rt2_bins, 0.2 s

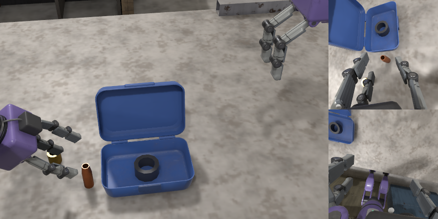R 488 18 326, 0 0 -100, 0 -100 0, 128. L 512 484 124, 27 -59 -77, -96 -17 -21, 61. Camera -53 353 723, 75 -10 -65, -14 -99 0

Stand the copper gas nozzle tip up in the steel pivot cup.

0 128 128 128 128 128 128 0 129 127 127 128 128 128 134
